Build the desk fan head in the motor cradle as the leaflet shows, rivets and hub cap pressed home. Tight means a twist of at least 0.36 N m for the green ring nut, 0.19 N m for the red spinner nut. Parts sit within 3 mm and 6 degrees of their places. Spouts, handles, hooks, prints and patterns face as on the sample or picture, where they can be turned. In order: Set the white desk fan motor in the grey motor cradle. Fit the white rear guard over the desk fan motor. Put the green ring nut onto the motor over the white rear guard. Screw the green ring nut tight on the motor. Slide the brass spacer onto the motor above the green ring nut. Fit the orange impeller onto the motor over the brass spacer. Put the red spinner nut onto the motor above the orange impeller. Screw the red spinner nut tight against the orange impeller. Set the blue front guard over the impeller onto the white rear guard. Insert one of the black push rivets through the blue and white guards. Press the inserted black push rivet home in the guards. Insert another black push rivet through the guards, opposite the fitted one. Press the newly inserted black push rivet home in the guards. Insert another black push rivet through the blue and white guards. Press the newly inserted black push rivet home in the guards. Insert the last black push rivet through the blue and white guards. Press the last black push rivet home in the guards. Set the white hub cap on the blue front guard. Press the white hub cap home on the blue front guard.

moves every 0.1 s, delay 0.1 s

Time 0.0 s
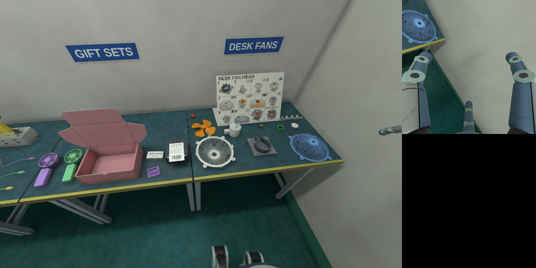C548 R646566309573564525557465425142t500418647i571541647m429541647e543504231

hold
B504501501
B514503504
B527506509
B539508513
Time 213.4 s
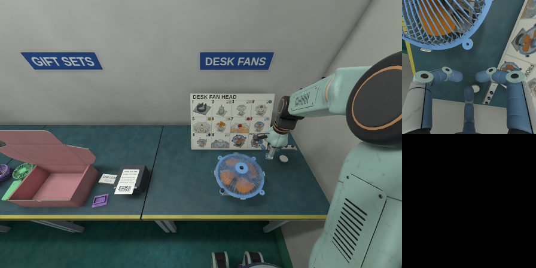C548 R582637353500600499532501595026t500479633i519511632m482511632e565521286

R548517537501489500500
R547519538501490500500
R544523537501490499500
R538529534501490499500
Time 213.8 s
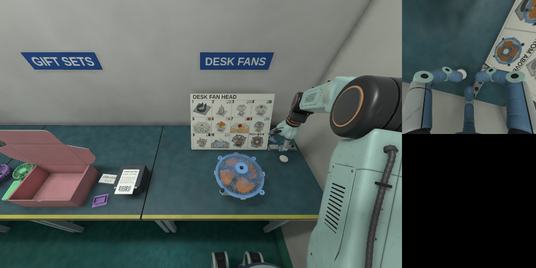C548 R604644369499600500516500599026t500479633i519511632m482511632e577536300

R530533531501491499500
R520533525501493499500
R511530518501495499500
R505521510
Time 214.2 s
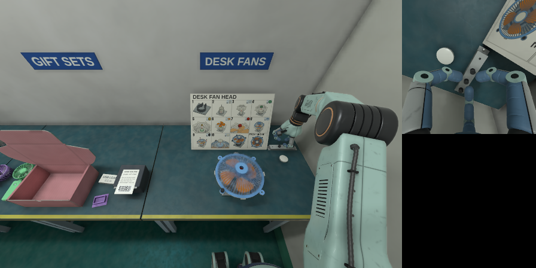C548 R617657382500600500503500600026t500479633i519511632m482511632e585556310

R502512504
R500506501
hold
R499500501500499500500
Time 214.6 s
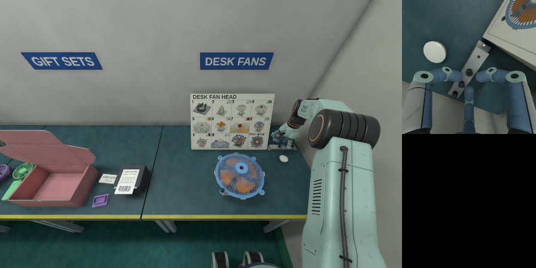C548 R619663385500600500501500600026t500479633i519511632m482511632e587562313

hold
R500500500500500500500
hold
hold
R500504500
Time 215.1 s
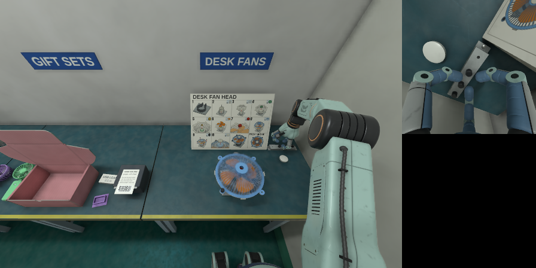C548 R619663385500600500500500600026t500479633i519511632m482511632e587562313

R500509500
R500513500
R500515500
R500512500
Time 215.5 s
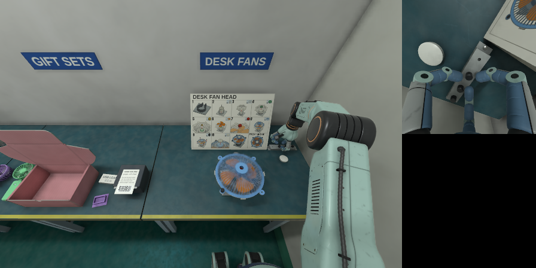C548 R619667385500600500500500600026t500479633i519511632m482511632e587564314

R500507500
hold
hold
hold
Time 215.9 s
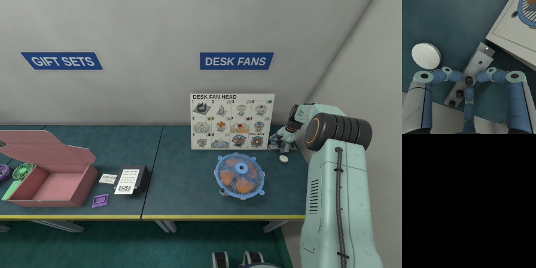C548 R619670385501600500500500600026t500479633i519511632m482511632e587566314

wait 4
Rt500505500i496497500m504497500
hold
Ri496497500m504497500
Rt500504500i496498500m504498500
Rt500504500i496498500m504498500
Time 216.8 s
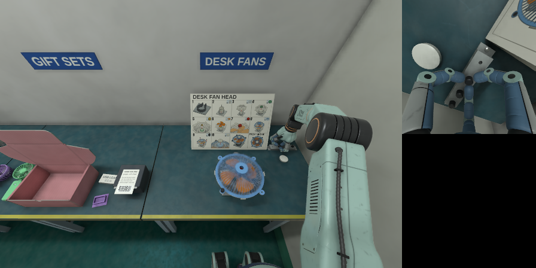C548 R619670385501600500500500600018t500483633i515508633m486508632e587566314

Rt500504500i496498500m504498500
Rt500500499i499499499m501500499
Rt500501498i497498497m503498497
R500501500t500504496i494497495m506497495
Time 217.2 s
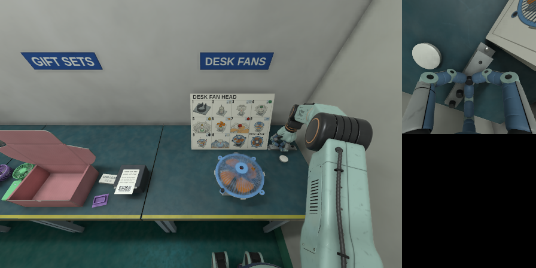C548 R619670385501600501500499600012t500486633i513507633m488507633e587566314

Rt500505497i493496495m507496495
hold
hold
R500499500m506497497
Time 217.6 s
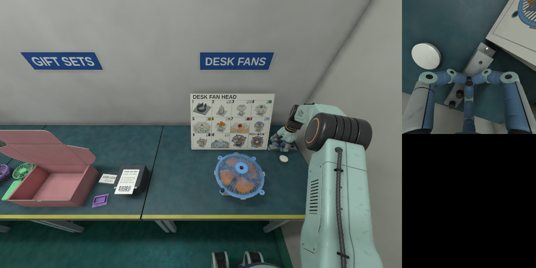C548 R619670385501600500500500600010t500487632i512507632m489506631e587566314

R500497500
R500494500
R499491500
R498486499500502500500
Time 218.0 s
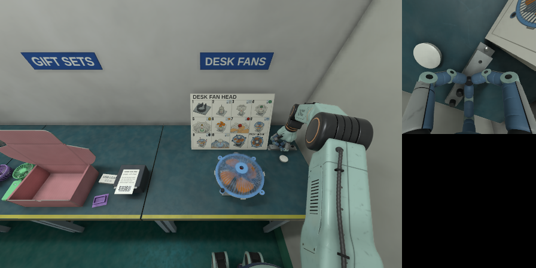C548 R619669385500600500500500600010t500487632i512507632m489506632e587565314

R495482497500505500500
R487479491500513500500
R477476484500522500500
R467475477500533500500
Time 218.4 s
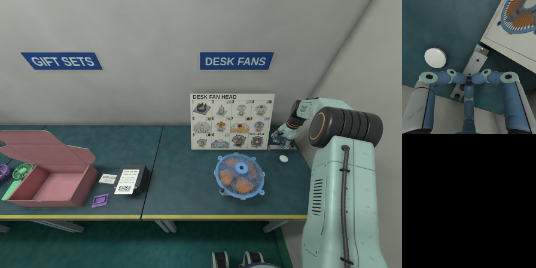C548 R616661383501600501511499599010t500487632i512507632m489506632e585558311

R458476470500542500500
R453476467500546500500
R451476465499549501500
R451476465499550501500
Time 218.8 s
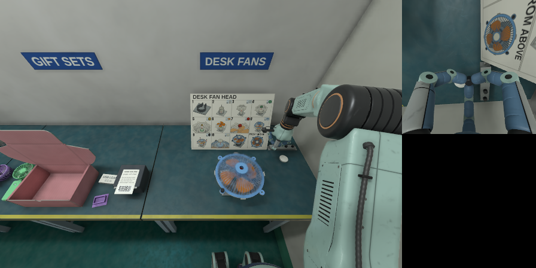C548 R599651371501600502564498577010t500487632i512507632m489506632e575538302

R451476466499550500500
R452478467499548500500
R456482469500544501500
R465489475500536501500
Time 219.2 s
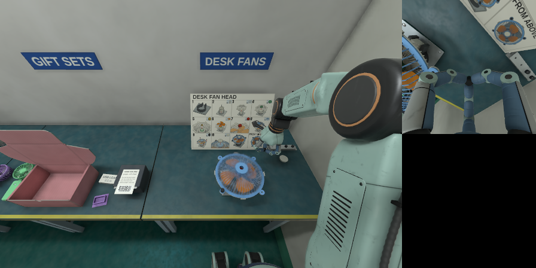C548 R577640356501600501599499514010t500487632i512507632m489506632e564523289

R475495483499526501500
R486500491499515500500
R494503496499506500500
hold
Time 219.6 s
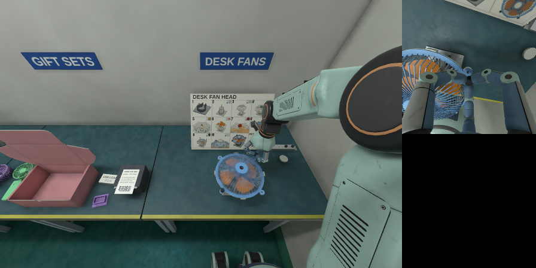C548 R566637348501600501596500473010t500487632i512507632m489506632e559518281

R500501500
Ri494497497m506496496
hold
hold
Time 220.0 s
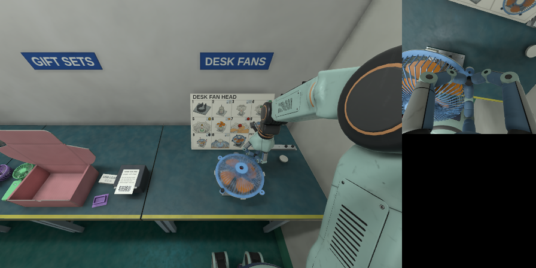C548 R565638347500600500596500472010t500487632i512507632m489506632e559518282

hold
hold
R500502501
R501504501
R501507501
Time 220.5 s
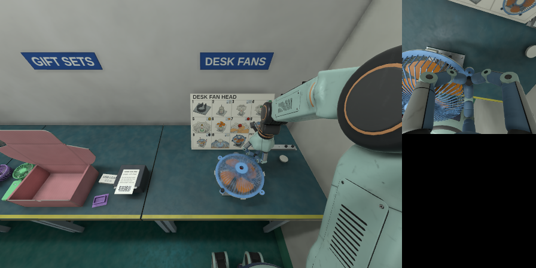C548 R565639348500600500596500472010t500487632i512507632m489506632e559518282

R500508501
R500507501
R499505501
R500504500
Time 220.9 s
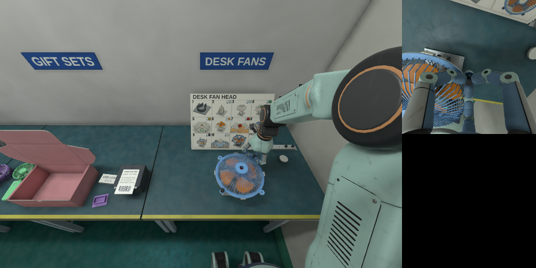C548 R565642348500600500596500472010t500487632i512507632m489506632e559520284

R500503500i495496496
hold
hold
hold
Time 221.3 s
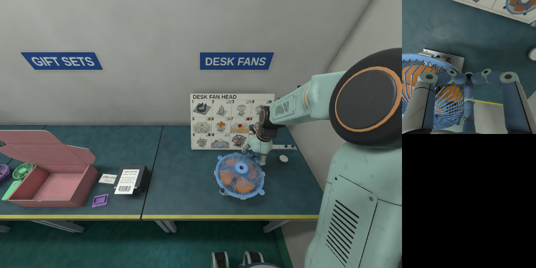C548 R565643348500600500596500472010t500486632i512506632m489506632e559520285

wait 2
Rt500502499i497498498m503498498
Rt500501500i499500500m501500500
Rt500498500i502501500m498501500
Rt500497500i503502500m497502500
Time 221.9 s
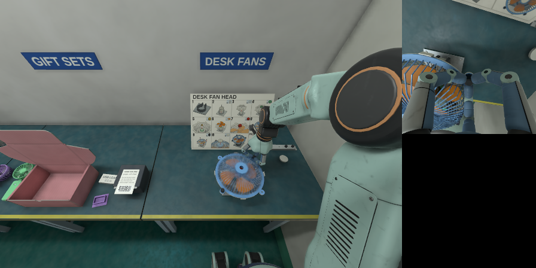C548 R565643348500600500596500472011t500486632i512507632m489506632e559520285

hold
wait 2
Rm499500500
R500499500
R500496500
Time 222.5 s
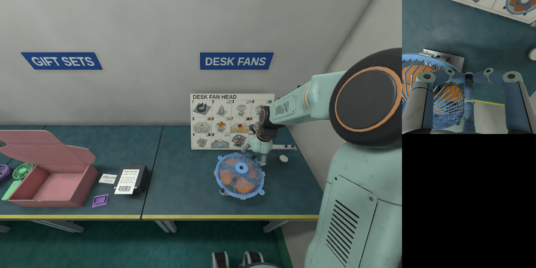C548 R565643348500600500596500472018t500483632i515508632m486508632e559520285

R500493500
R500492499t500499500m500501500
R500494499m499501500
hold
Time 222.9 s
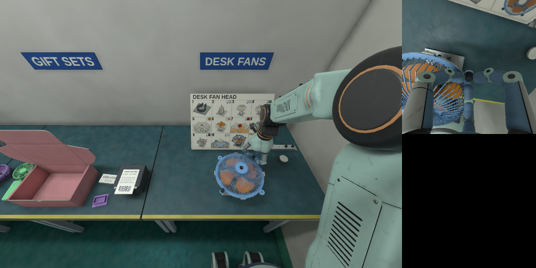C548 R565640348500600501596500472018t500483632i515508632m485508632e559519283

hold
hold
Rt500505500i496498500m504498500
hold
Rt500505500i496498500
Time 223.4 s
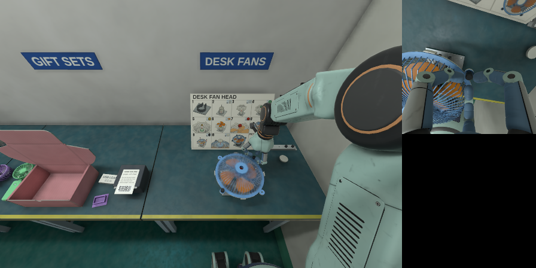C548 R565640348500600500596500472018t500483632i515508632m485509632e559519283

Rt500504500i496498500m504498500
Rt500504500i496498500m504498500
Rt500504500i496498500m504498500
Rt500504500i496498500m504498500
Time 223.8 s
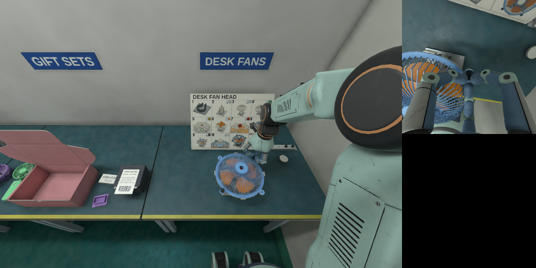C548 R565640348500600500596500472006t500489632i510506632m490506632e559519283

Rt500505500i496498500m504498500
Ri496497500m504497500
Rt500501499i498498499m502499499
R500501500t500503498i496497497m504497497
R500503500t500504497i495497496
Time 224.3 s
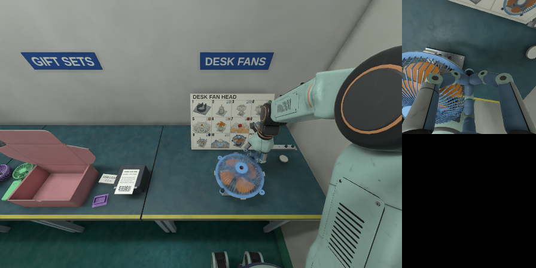C548 R565640348500600500596500472000t500493634i507504634m493504634e559519283

R502505501
R503506502
R504508503t500507495i491495493m508495493
R503509502t500514489i482489483m517489484
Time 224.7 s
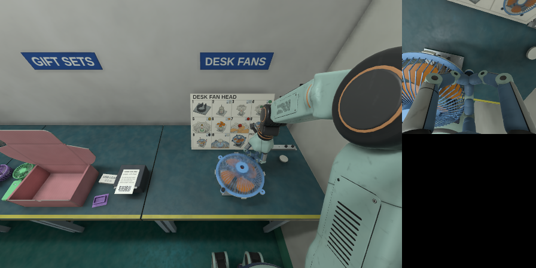C548 R566641348500600501596500472000t500493633i507504634m493504633e559520284

R502510501t500520482i475485472m524485473
R501512500t500520483i475485472m524485473
R500514500500500500500t500519484i476486473m524485474
R500515500i476486474m524485475
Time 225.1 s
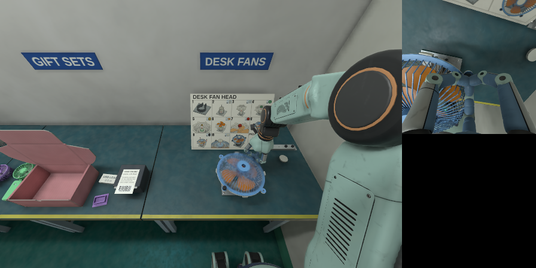C548 R567643350500600501596500472000t500495631i505504631m495504631e560521286

R500515500t500519485
hold
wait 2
R499511499
R498508498
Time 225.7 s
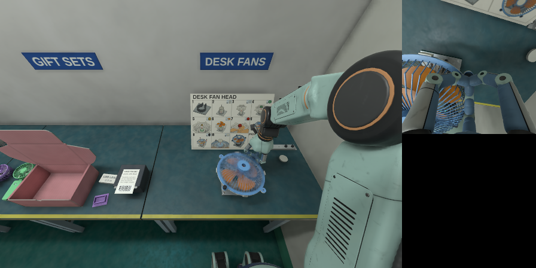C548 R567644350500600502596500472000t500495631i505504631m495504631e560521287

R497505497
R495502495
R494499493
R495496494
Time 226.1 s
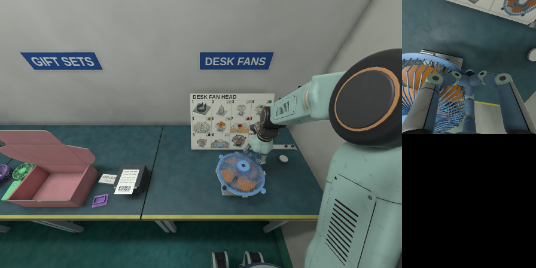C548 R566643348500600501596500472000t500495631i505504632m495504632e559520285

R497491497m524485474
R499487500
R501486501
R502488501
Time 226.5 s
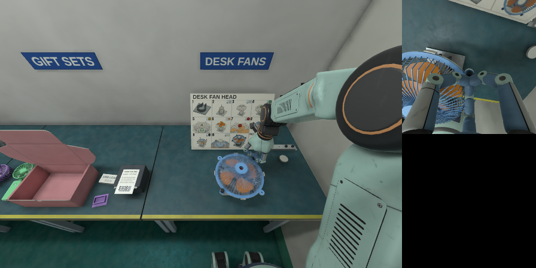C548 R565639347500600501596500472000t500495632i505504632m495504632e559518282

R501493501
hold
R500500500
Rt500518485i477486475m522486476
Rt500513489i481489482m518489482
Rt500509492i486492487m514492487
Rt500505495i490495492m509495492
Rt500501498i496499497m503498497
Rt500499500i499500499m500499499
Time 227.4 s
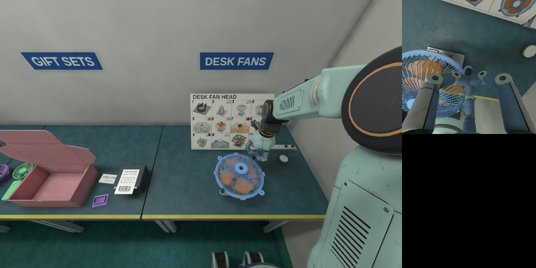C548 R565636348500600501596500472000t500494632i506504632m494504632e559517281

R500497500t500495500i503502499m497501499
R501494501500501500500t500488501i509506500m491505500
R505493503500503500500t500485502i513508501m487507501
R511495506500506500500t500488501i511506501
R520499511500511500500t500495500
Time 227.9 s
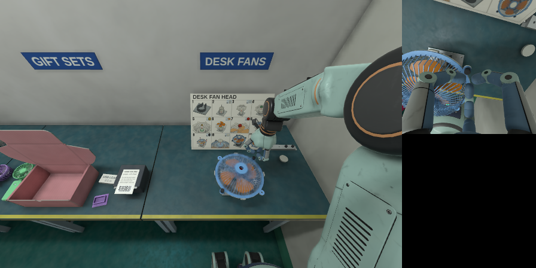C548 R566634348500600501595500470017t500482633i513509632m487508632e559517280

R528504517500516500500i502501500m498501500
R537512522500522500500
R543518525500526500500t500501500i499499500
R546522527500527500500
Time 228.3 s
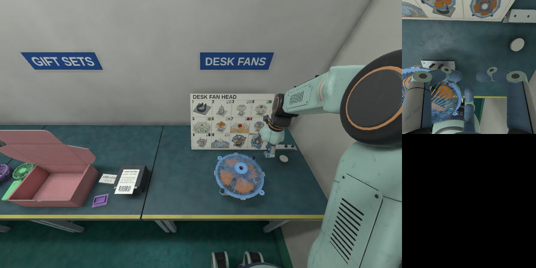C548 R578636355500600501585500448029t500477633i519512633m481512633e564521286

R546522527501527499500m501499500
R547522528501528499500t500501500
R547522528501528499500
R547522528500527499500
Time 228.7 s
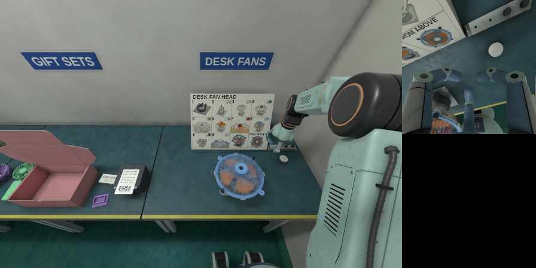C548 R599645367500600500557500418027t500478633i519511633m481511633e574534299

R546521527500527499500
R543522525501525499500
R538522523501522499500
R529519518501517500500
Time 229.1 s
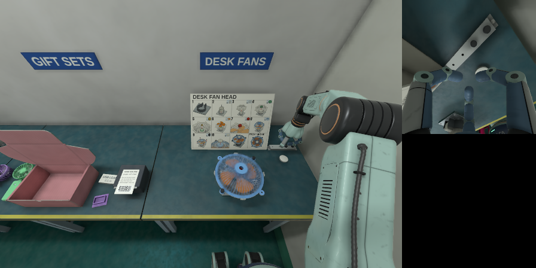C548 R619655379500600500520500402027t500479633i519511633m482511633e586552308

R521517513501512500500
R511512507501507499500
R504508503
hold
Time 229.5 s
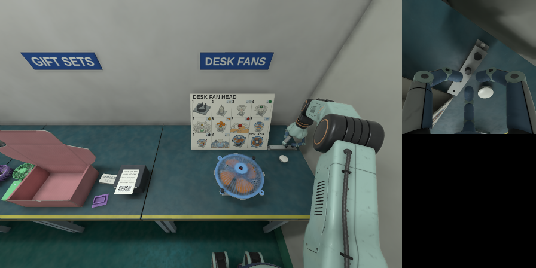C548 R628662384500600500500500400027t500479633i519511633m482511633e592566312

hold
hold
hold
hold
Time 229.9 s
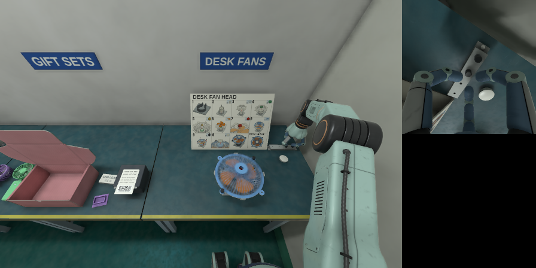C548 R629663385501600501500501400027t500479633i519511633m482511633e592567313

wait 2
R500504500
R499509500
R499513499
R499514499
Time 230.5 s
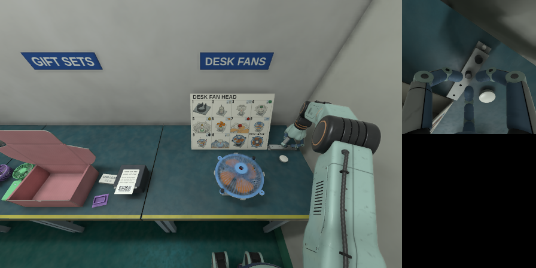C548 R628665385500600501500501400027t500479633i519511633m482511633e592567313

R500512500
R500508500
hold
hold
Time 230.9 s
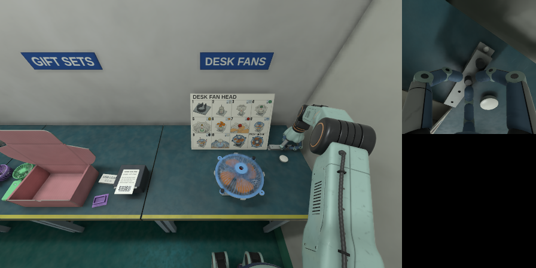C548 R628670384500600501500501400027t500479633i519511633m482511633e592570314

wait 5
Rt500505500i496497500m504497500
hold
Ri495497500m505497500
Rt500504500i495497500m505498500
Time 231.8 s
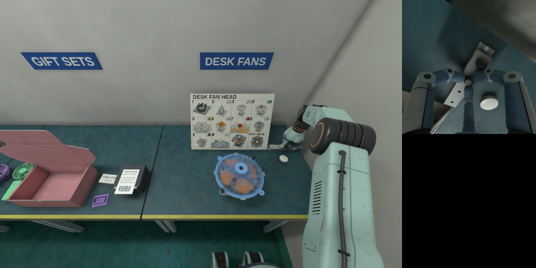C548 R628670384500600501500501400019t500483633i515509633m485508633e592570314

Rt500504500i495497500m505498500
Rt500499500i495497500m505497500
Rt500500499i499499499m501499499
R500501500t500503498i496498497m503498497
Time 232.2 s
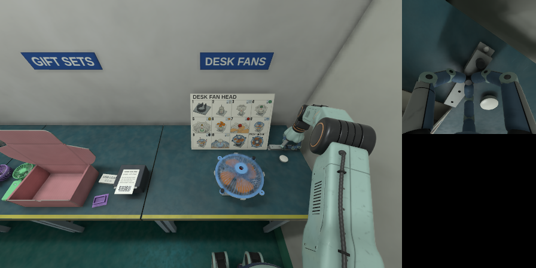C548 R628670384501600501500501400012t500484633i512506634m489506634e592570314

Rt500506496i494497495m505498495
Rt500507496i493496494m507497495
Ri493496495
Rt500505497m506496496
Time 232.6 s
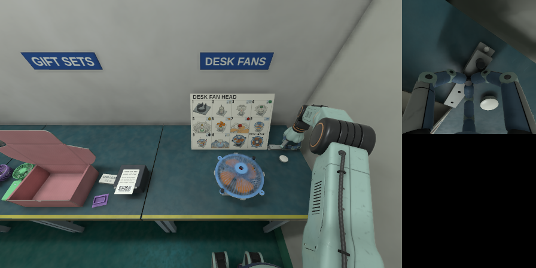C548 R628670384500600501500501400010t500486632i511506632m489506632e592570314

hold
hold
R500499500
R500497500
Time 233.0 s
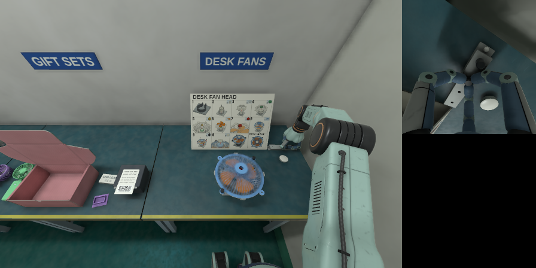C548 R628670384500600501500501400010t500486632i511506632m489506632e592570314

R500495500
R500492500
R499488500
R497485499
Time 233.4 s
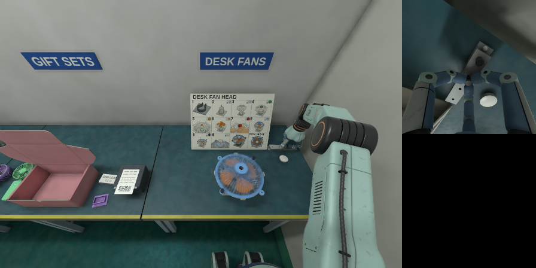C548 R628667385501600501500501400010t500486632i511506632m489506632e592569313

R489482496500498500500
R480479493500496500500
R469479489499494500500
R459478485499492500500
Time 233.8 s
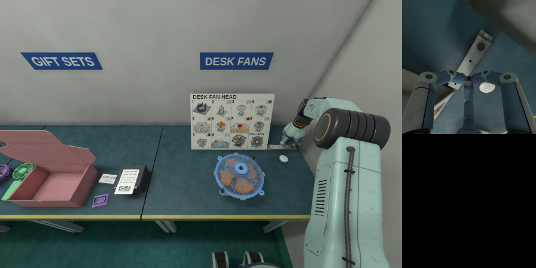C548 R622659382501600501504501400010t500486632i511506632m489506632e589560311

R451479483500491501500
R447479482500490501500
R446480481499489500500
R446480481499490500500
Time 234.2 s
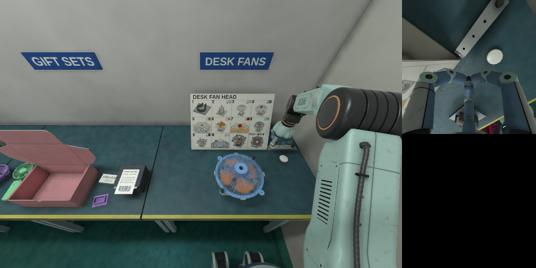C548 R600650375501600501518501402010t500486632i511506632m489506632e577543305

R446479481499490501500
R447479481500489501500i494495496
R447480481500489501500
R446480482499490500500
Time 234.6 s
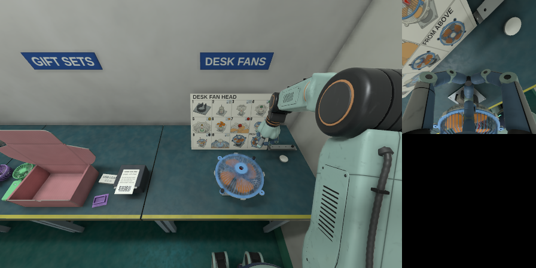C548 R577641366500600502534501406010t500486632i511506632m489506632e565530296

R446480482499490500500
R447480482499490501500
R446480481499490501500
R448481482500489501500
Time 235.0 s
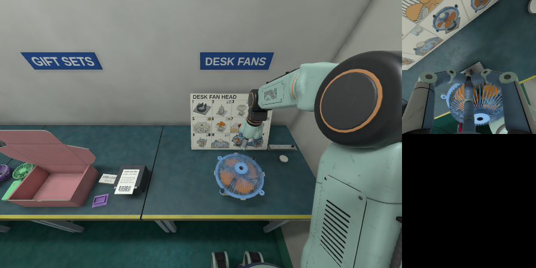C548 R553632358500600501548501412010t500486632i511506632m489506632e556521286

R450484483500489501500
R454490484499490500500
R463503487499491500500
R473515492500491501500
